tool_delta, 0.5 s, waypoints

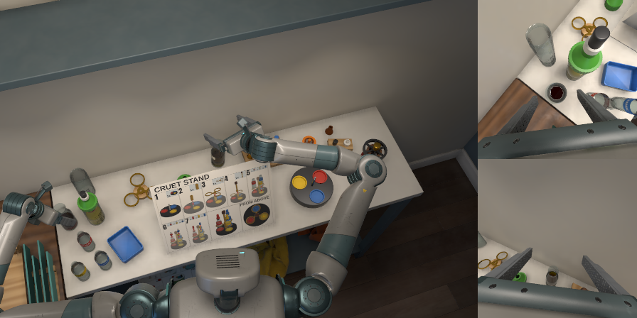R 8 1385 902, -48 58 66, 81 0 58, 128. L -560 1563 636, 14 95 27, 89 0 -45, 100. Base. Camera 1678, 4 87 49, 100 -4 0

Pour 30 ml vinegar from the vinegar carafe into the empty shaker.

R500500500 L500500558500500500500 B500500500
